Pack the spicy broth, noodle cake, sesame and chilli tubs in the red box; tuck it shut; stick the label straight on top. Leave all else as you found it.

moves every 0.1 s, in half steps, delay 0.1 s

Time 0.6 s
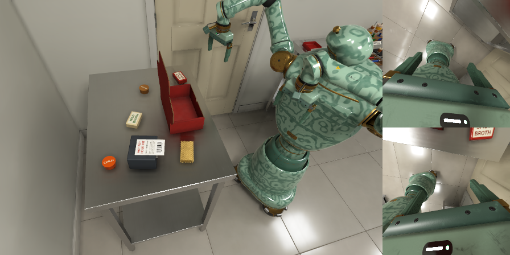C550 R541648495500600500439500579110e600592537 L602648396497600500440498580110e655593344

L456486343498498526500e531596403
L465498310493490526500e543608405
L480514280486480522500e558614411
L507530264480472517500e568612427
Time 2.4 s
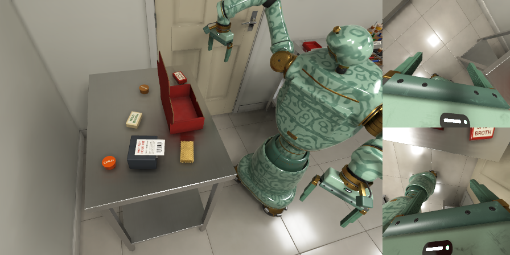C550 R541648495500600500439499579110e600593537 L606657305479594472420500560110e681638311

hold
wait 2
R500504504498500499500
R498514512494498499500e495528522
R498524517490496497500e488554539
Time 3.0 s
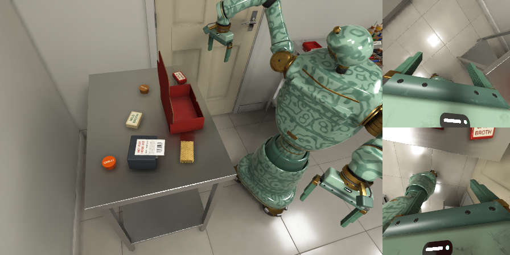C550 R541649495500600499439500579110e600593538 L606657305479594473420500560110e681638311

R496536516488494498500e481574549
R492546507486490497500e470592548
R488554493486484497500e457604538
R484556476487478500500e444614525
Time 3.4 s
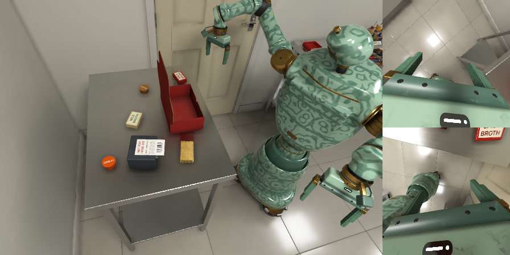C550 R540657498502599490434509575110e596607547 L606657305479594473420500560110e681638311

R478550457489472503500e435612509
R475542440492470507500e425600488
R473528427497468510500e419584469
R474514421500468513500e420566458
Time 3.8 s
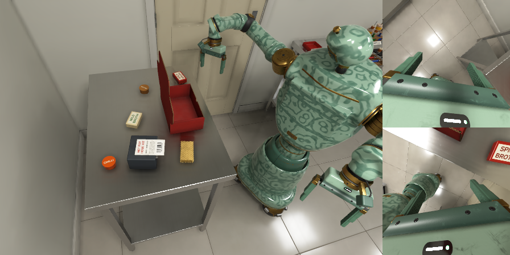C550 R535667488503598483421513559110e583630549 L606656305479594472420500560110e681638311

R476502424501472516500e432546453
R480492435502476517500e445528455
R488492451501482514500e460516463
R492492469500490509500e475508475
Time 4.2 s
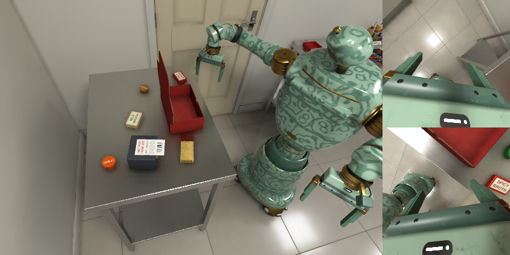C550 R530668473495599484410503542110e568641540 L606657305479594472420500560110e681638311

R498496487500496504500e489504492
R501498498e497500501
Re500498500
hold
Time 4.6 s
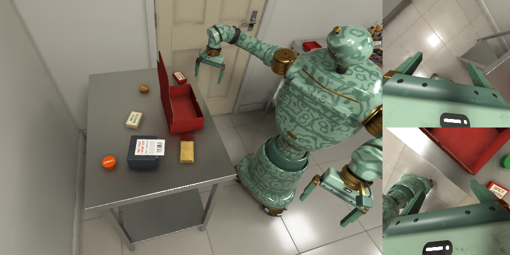C550 R529667470493598484408500540110e565642537 L606657305479594472420500560110e681638311

hold
B501500499
B503499496
B506498491
B508496487
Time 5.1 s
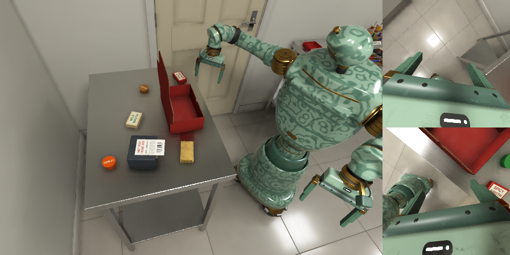C550 R529667471493598484408500540110e565642537 L605657305479594473420500560110e680638310

B511495484
B513495481
B515494477
B517493473
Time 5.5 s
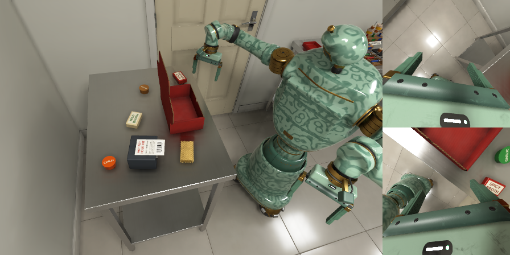C550 R525667477492598484411500545110e565642542 L592657308478594474423500564110e665638309

B520492471
B522491468
B523490466
B524490463
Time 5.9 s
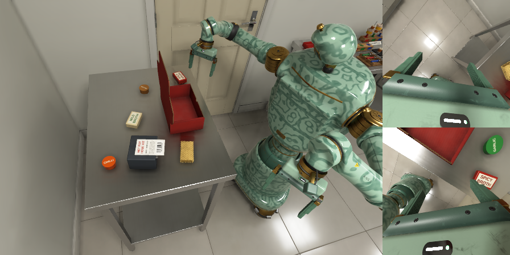C550 R519667488491598485415500553110e564642550 L571657313476594476429500571110e643638308

B525489461
B527489460
B528488459
B528488459
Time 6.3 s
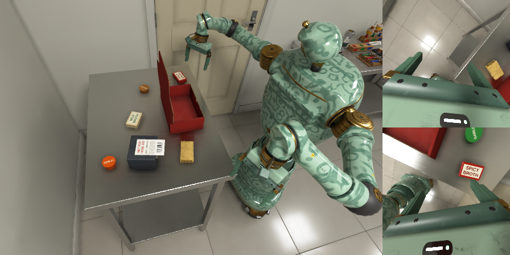C550 R514667501489598486421500561110e565642557 L549657322473594478437500577110e623638309

L502498501 B528488458
B527488458
B527488458
B527489460
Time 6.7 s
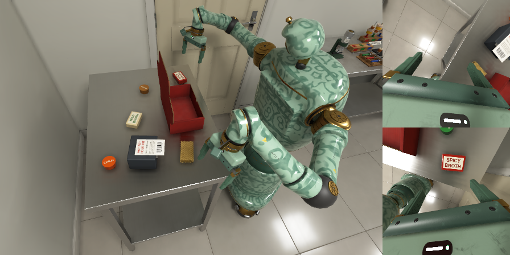C550 R509667517488598488429500570110e567642567 L522657336471594482447500585110e594638314

B526489461
B525489462
B524490463
B523491466
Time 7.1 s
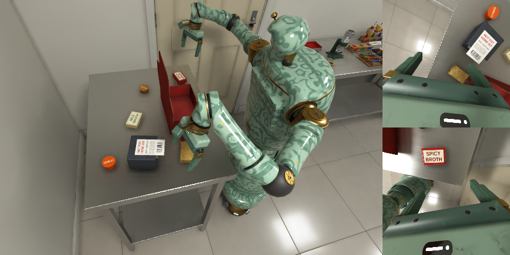C550 R507667533486598489437500578110e570642576 L498657351469594485457500590110e567638322

B521491468
B520492471
B518493474
B515494477
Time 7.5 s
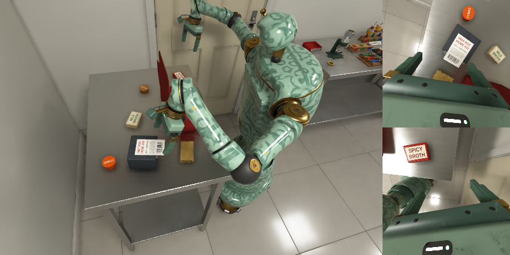C550 R506667547485598490445500583110e573642583 L480657367468594488466500594110e546638330

B513494480
B511495484
B508497488
B506498491
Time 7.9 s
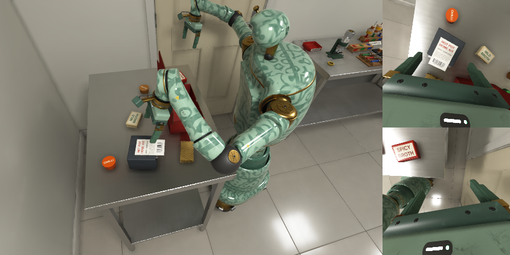C550 R506667555485598491450500587110e575642587 L470656377467594490471500596110e533638336

hold
hold
hold
hold
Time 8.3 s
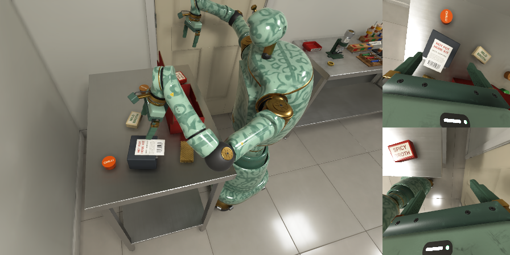C550 R506667557485598491451500587110e575642588 L467657380467594491473500596110e530638338

hold
hold
R497504480503482499464 L471520487500500500462
R491510457505462498500 L435542473
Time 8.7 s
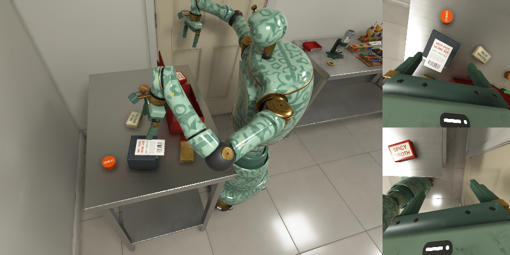C550 R506667557485598492451500587109e575642588 L467657379467594491473500596110e530638338

R484518435508442497500 L406566460
R480520426508432497500 L395572454
R482520423508428497500 L397572455
R483520421508426497500 L406568460
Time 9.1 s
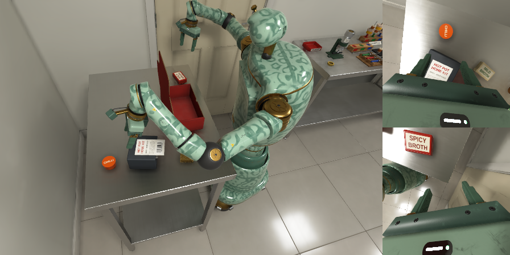C550 R503671544490599492419497558074e565645586 L447670371468594491473500596072e524648345

R483520421508426497500 L423556466
R482520423508428497500e432504466 L447538477
R483520421508426497500e432492462 L472516485
R482518423507426499500e433490456
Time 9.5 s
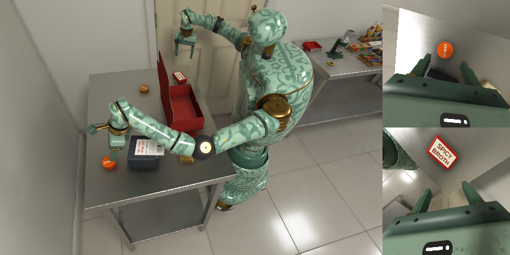C550 R499676527497600494400497508074e549649579 L433681365468594491473500596072e519652355

R484518428507432499500e441494458 L498498499
R485516438507442499500e447498459
R488512453504456500500e460498465 L502500501
R491508466503468499500e473496474
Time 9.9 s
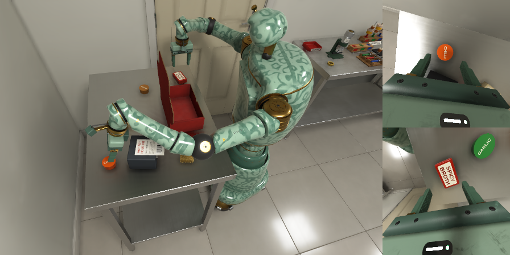C550 R495679513500600499407500462074e536647570 L433681365467594491473500596072e518652356

R496502482502484501500e487494486
hold
R502500501500500500500
hold
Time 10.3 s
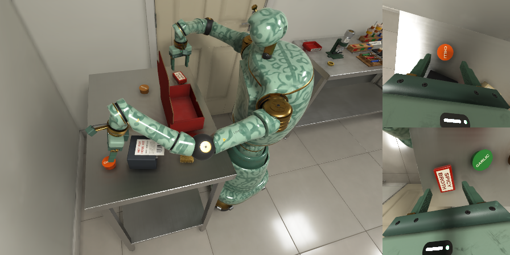C550 R494680510500600500412500453074e532646567 L433681365467594491473500596072e518652356

hold
hold
hold
R502498501
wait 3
R502528505 L497528496
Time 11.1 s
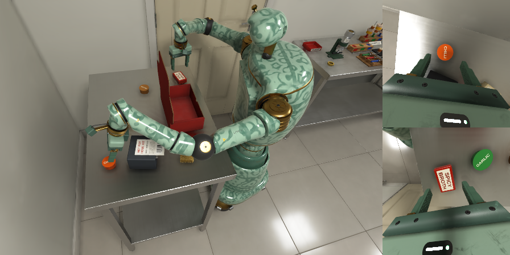C550 R494680510500600500412500453074e532646567 L433681365467594491473500596072e518652356

R503560508499498502497 L492558494500500500497
R501576507 L486574493
R501574503500500500497 L481568492500500500497
R502558501500500500500 L485554494
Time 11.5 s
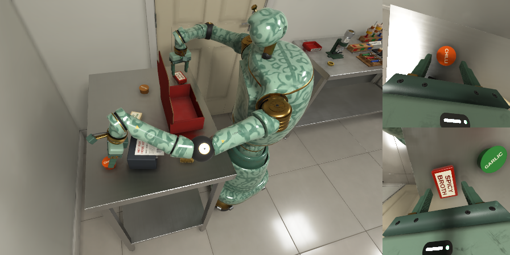C550 R494692511500600500412500452068e534654568 L431692364468594491473500596066e518656357

R501542498500500500497 L488536496499500502497
R500520500 L494518499
R502506501500500500497 L498506499500500500497
L501498498
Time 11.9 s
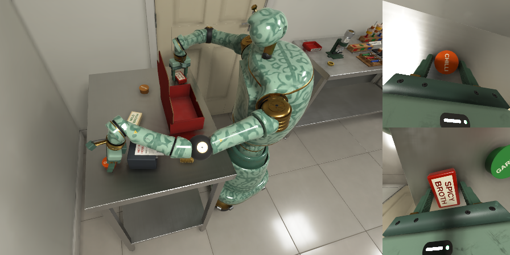C550 R494700511500600500412500452062e536660568 L428699363467594490473500596060e518658360

R503498499499500502497 L503496499502500501497
hold
R500498500500500500497 L501500498500500500497
R500498500 L500498500
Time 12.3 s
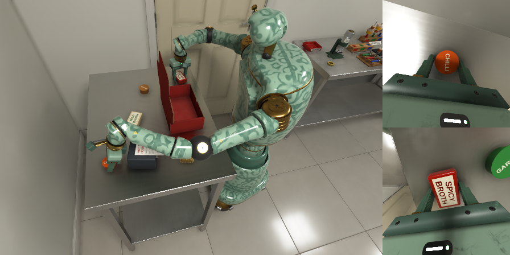C550 R494700511500600500412500452056e536660568 L428699363467594491473500596054e518658359

R500500500500500500497 L500498500499500502497
L502498501
R503500499500500500497 L503498499500500500497
hold
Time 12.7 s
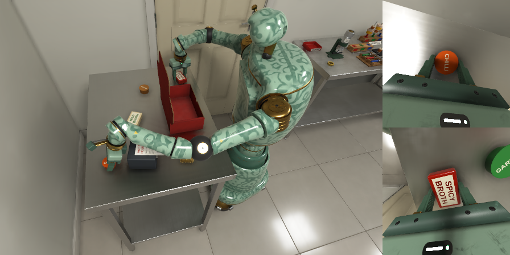C550 R494700511500600500412500452055e536660568 L428699363467594491473500596052e518658359

L500498500500500500497
hold
L502498501500500500497
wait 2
R502464496500504500500
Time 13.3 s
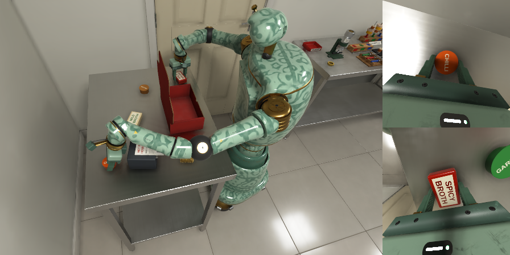C550 R494700511500600500412500452055e536660568 L428699363467594491473500596051e518658359

R501430489500512500500 L500498500500500500497
R502416470500532500500
R504424450500552500500
R505436439500562500500
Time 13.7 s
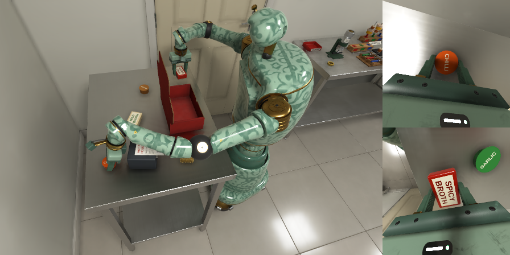C550 R494685505500600500404500472055e531648565 L428699363467594491473500596051e518658360

R506446433500568500500e462442457
R506454429500570500500
R505462426500570500500
R505468421498570499500
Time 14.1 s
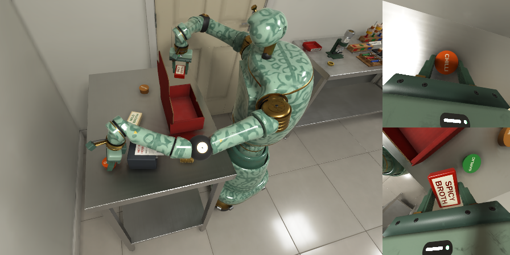C550 R495676492500600501401500515055e524638558 L428699363467594491473500596051e518658360

R507476418498570499500
R505484417500570500500
R504490416499568502500
R501494417499568502500e478472430
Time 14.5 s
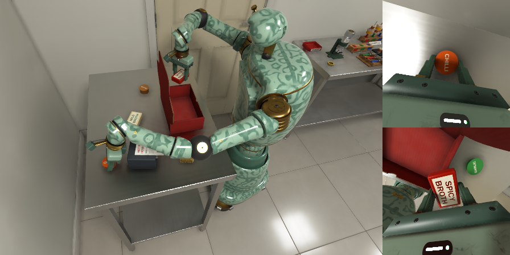C550 R496672475500600501421500561055e518626545 L428699363467594491473500596051e518658360

R496498421497568501500e481478429
R493504431497562501500e488476437
R492506442497554501500e492480446
R491504457499540502500
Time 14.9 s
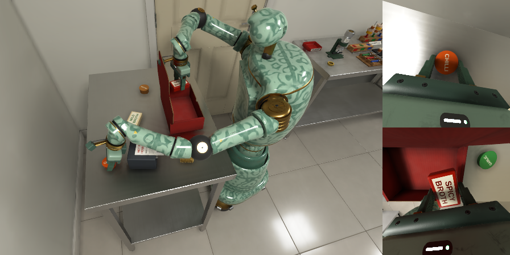C550 R494672458500600500461500592055e514619527 L428699363467594491473500596051e518658360

R493504469500528500500
R497502485498514499500
hold
R502498501499500502500
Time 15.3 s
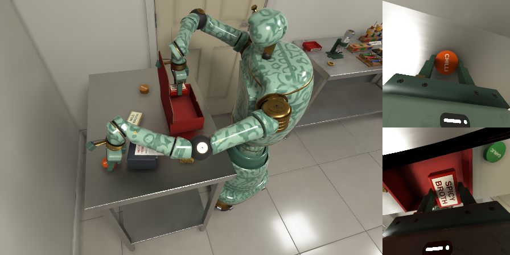C550 R493673454501600500473500596055e514618523 L428699363467594491473500596051e518658360

hold
hold
R504540502
R506580505
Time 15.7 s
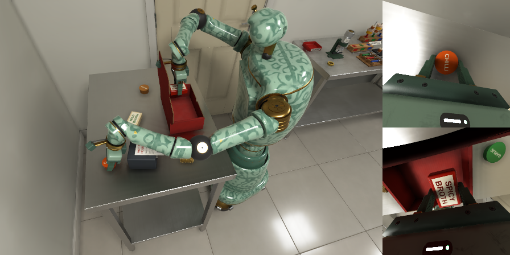C550 R493674454500600500473500596055e514618523 L428699363467594491473500596051e518658360

R506592505
R504576502
R503558499 L503498499
R503542499
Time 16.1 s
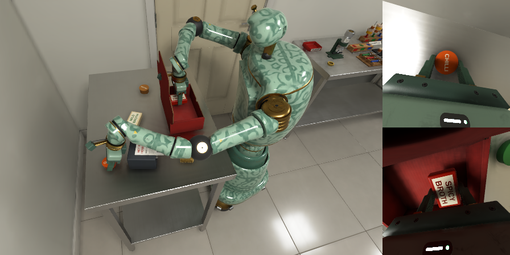C550 R494692455500600501473499596055e511628524 L428699363467594491473500596051e518658360

R502532501
R502526501498502499508
R502514501
R502504501500500500500
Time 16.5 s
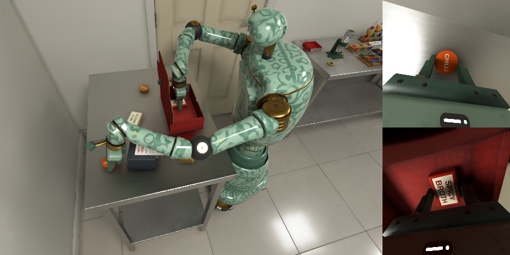C550 R494699455500600500474500597063e510633524 L428699363467594491473500596051e518658360

hold
R501498498
hold
hold
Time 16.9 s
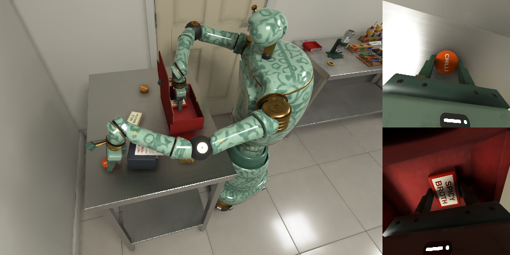C550 R494699455500600500474500596063e510634524 L428699363467594491473500596051e518658360

R502458501 L511460501500502500500
R501416503499498502500 L522418500500504500500
R501380507499488502500e517432511 L540384496500510500500
R500372521498476504509e521438525 L554374492500516500500
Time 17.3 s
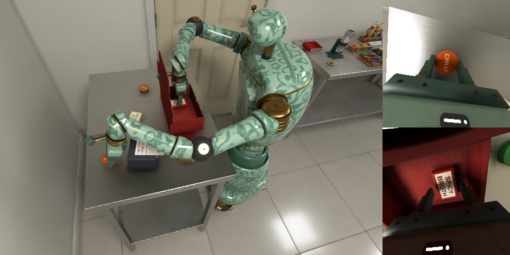C550 R494688455500600500472500596063e511628525 L431689363467594492475500597051e518656357

R493394560495458504500e526466563 L563374488500520500500
R485422601495440506500e531498600 L572376488500524500500
R463454623492434507500 L590388500500526500500
R439478620494440508500 L609416512498526499500
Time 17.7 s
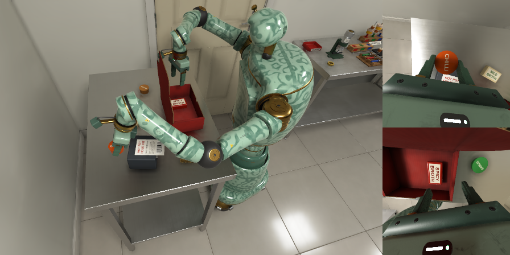C550 R491667469496600495442502581072e517621537 L444663361465594497490500600051e523648347

R413498606495448506500 L623452524499522497500
R395510592496452507500 L633484534501520498500
R383524572497456505500 L635512544502518496500
R380532548496458507500 L633530552500518496500
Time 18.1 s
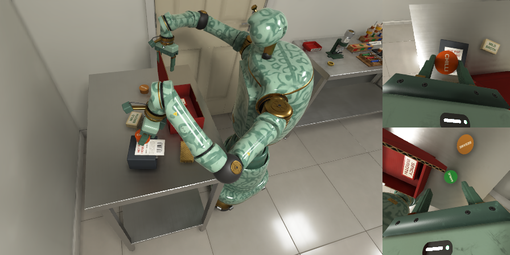C550 R473667490495599488416502554072e520631550 L470655366464593501505500600051e536644332

R392542500496462507500 L627542560500518496500e557508460
R406548460497468505500 L619546570502520496500e541516474
R432542444499476506500 L605546584502526496500
R455532452500484504500 L588546603499536497500
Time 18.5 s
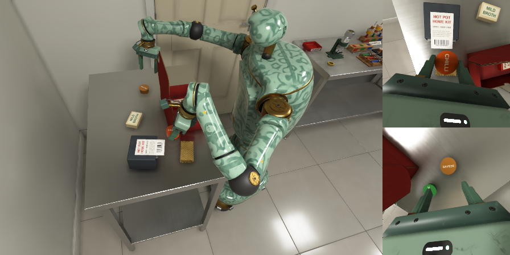C550 R451676487497599483404502529072e512641533 L497664382465594507521501598051e548646323

R477518474500492504500 L552536625499546497500
L518528638501552498500
L490520635501552498500e403534589
L480516625501548498500e411540596
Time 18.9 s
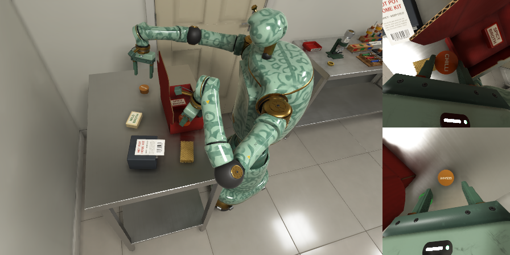C550 R448678484496598483403500526072e511642528 L503670405470594516549501587051e538648330

L480510598503538499500
R503500499 L484506573503530499500
L491502538502516501500
L499500515
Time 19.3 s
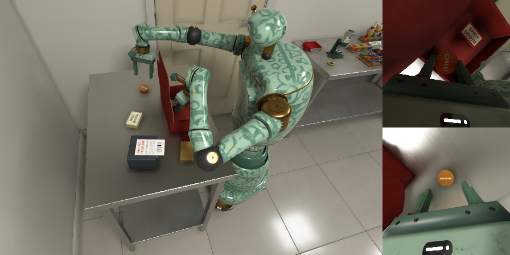C550 R448679484495598483403500526072e511642529 L498673423476594524570500572051e524655346

hold
hold
R501530498 L498540508500502500500
R501560494500500500497 L493582517e510576516
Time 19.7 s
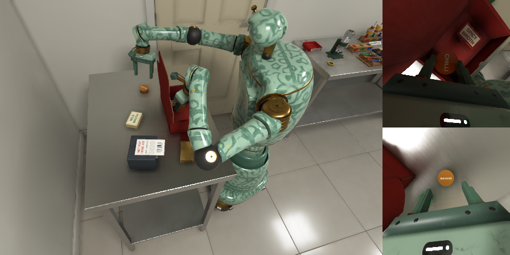C550 R448679484495598483403500526072e511642529 L498673424475594524570500571051e523655348

R498578490 L491594518500502500500e515590519
R498570490500500500497 L492574511e517572516
R500558491500500500497 L496558507e517554511
R499540493500500500497 L498544504e515540506
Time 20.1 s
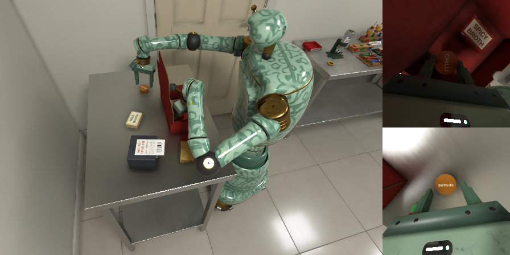C550 R447696482496599484403500526066e511652528 L497692427476594524571500570051e527673352

R500520496499500502497 L499532502e513528505
R501506498499500502497 L500524500500500500510
R502498501500500500497 L502514501
R502498501500500500497
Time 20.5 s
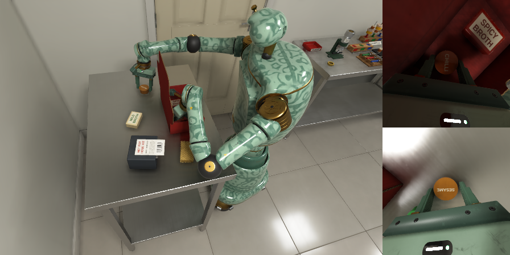C550 R447699481495598483403500526060e511653528 L496698428476594524571500570061e529677352

R500498500500500500497
R500498500500500500497
R503498499500500500497
R503498499500500500497
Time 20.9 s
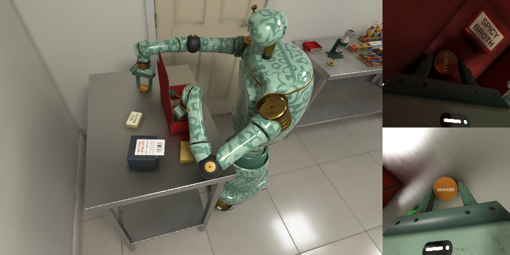C550 R447699481496598483403500526054e511653528 L496698428476594524571500570061e529678352

R502498501500500500497
R500498500500500500497
hold
R502498501500500500497
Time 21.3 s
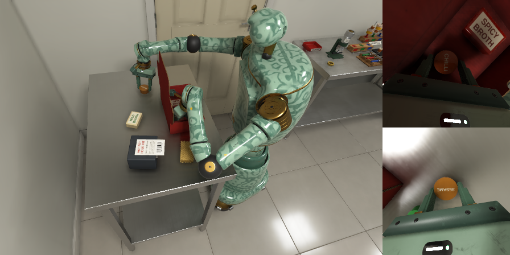C550 R447698481496598483403500526052e511653528 L496698428476594524571500570061e529678352

hold
R502500501500500500497
hold
R501498498500500500497
R502492501 L500494500
R503462508500502500500 L504464497
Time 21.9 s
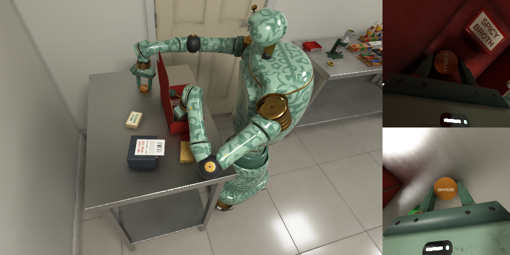C550 R447698481496598483403500526051e511653528 L496698428476594524571500570061e529678352

R506428523500506500500 L507428495
R514410555500520500500 L515398488498498499500e472410485
R523412585500534500500 L524388476497494496514e479394475
R539420588500544500500 L541404452497488494500e504398454
